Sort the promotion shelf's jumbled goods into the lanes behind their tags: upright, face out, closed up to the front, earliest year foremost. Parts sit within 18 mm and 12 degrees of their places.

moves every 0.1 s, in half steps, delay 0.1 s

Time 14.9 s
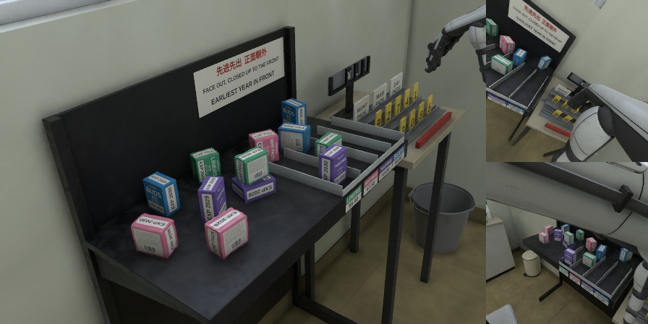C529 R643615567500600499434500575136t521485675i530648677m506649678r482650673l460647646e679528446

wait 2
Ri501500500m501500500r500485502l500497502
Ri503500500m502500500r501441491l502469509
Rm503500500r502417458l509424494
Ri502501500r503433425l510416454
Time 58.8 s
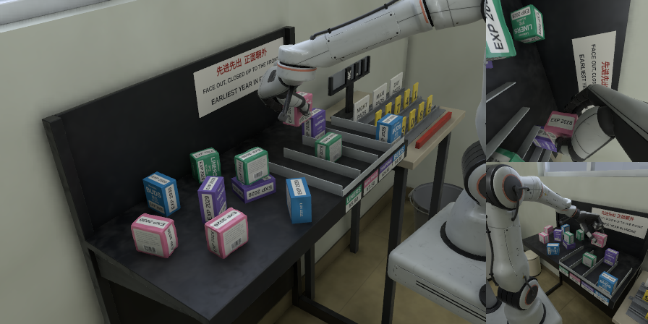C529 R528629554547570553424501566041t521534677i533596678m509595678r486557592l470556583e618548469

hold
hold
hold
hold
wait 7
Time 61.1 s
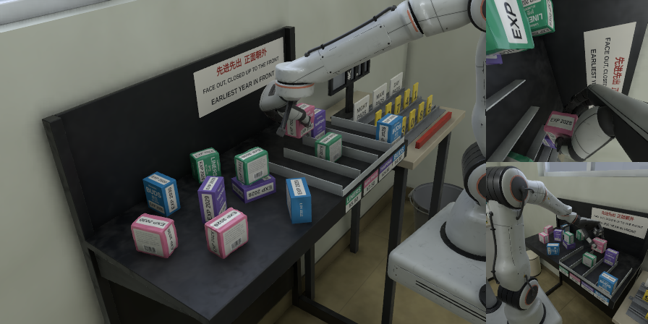C529 R529642555550570552427501569041t521534677i533596678m509595678r486557592l470556583e612548471

R504568498
R502552499
R503532501
R502512499
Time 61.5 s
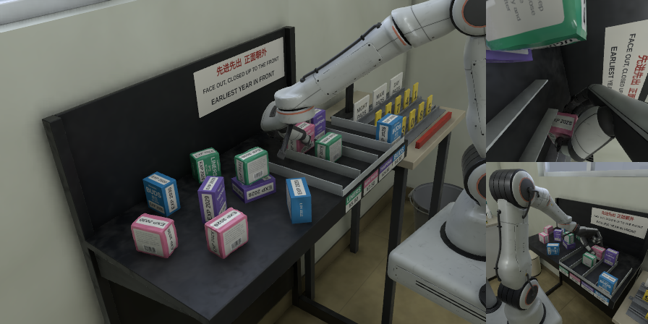C529 R529654555550569552427501569041t521534677i533596678m509595678r486557592l470556583e606550473

R504502498
hold
hold
hold
hold
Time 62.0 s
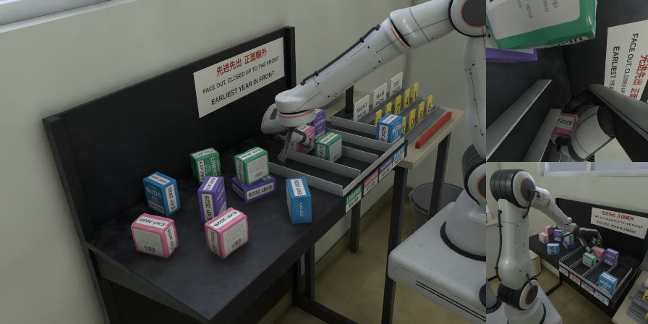C529 R529654554550569552427501569041t521534677i533596678m509595678r486557592l470556583e606550473

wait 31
Rt501501500i500499500m500501500
Rt501498500i500504500m500505500l500500501
Rt500492500i500510500m500511500r500500501
Rt500490500i500512500m500513500l500499501
Ri500509500r500500501
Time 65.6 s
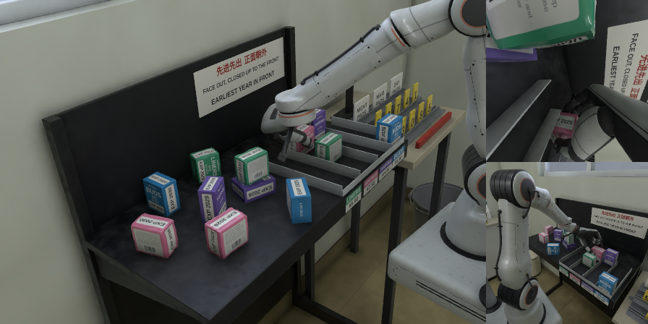C529 R529654554550569552427501569058t521527677i534606678m509606678r486557593l470556584e606550473

hold
hold
hold
R503486501
R505448498
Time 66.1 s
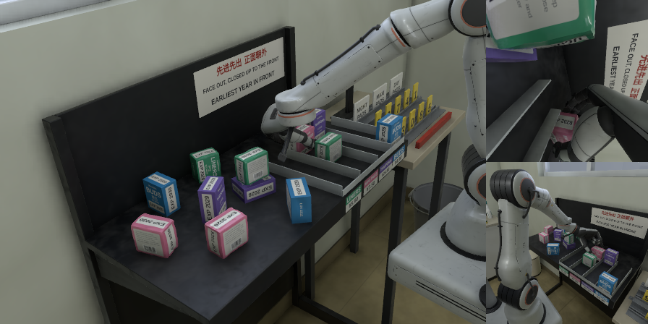C529 R529654554550569552427501569065t521523677i534610678m509610678r486557593l469555584e607549473

R506412493497506503500
R501400488489524509500
R495410485479540516500
R493444479471552522500
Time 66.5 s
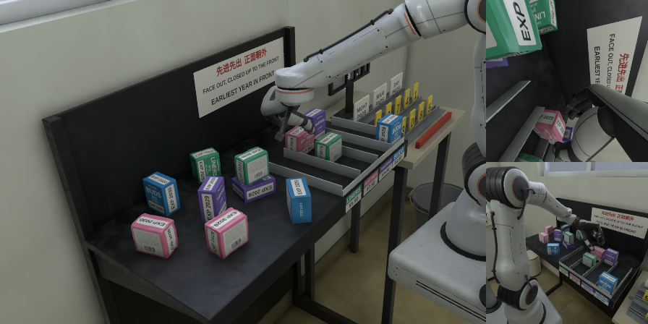C529 R529637552551574543435501576066t521523677i534610678m509610678r486557593l469555584e612548471

R494470477470560527500
R495484476473562532500
R496486473474562534500
R498484472476562535500
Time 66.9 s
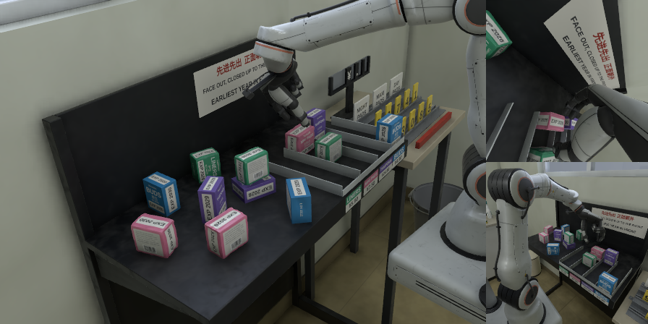C529 R527631545543590504472509595066t521523677i534610678m509610678r486557593l470555584e608549474

R494486472480562533500
R483486473479564525500
R474488472473566519500
R466492474472566515500
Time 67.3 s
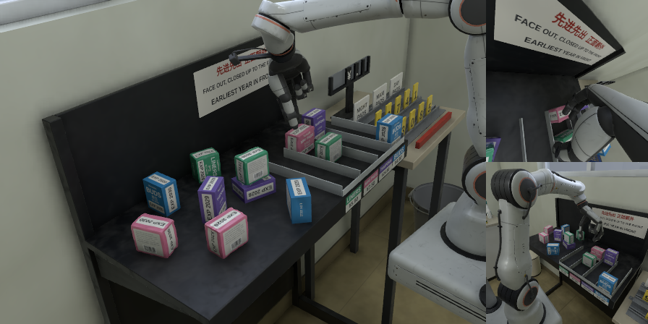C529 R523628537516595475515523596066t521523677i534610678m509610678r486557593l470555584e604550477

R464492475470566516500
R463490473472566520500
R465490472472564521500
R464490470473564519500
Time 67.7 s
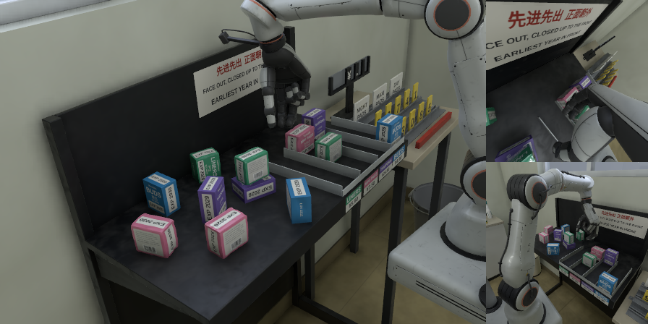C529 R513626530486588455553545572066t521523677i534610678m509610678r486557593l470555584e599552482

R460492474472566515500
R454492481467564509500
R448490487462564504500
R448492491460562503500
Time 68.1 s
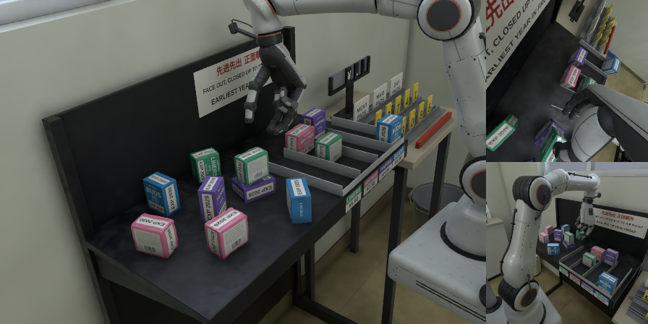C529 R502623524455575452573562528066t521523677i534610678m509610678r486557593l470555584e594555487

R449492490460562505500
R451492489459562508500
R452490491459562508500
R455490498460560499500
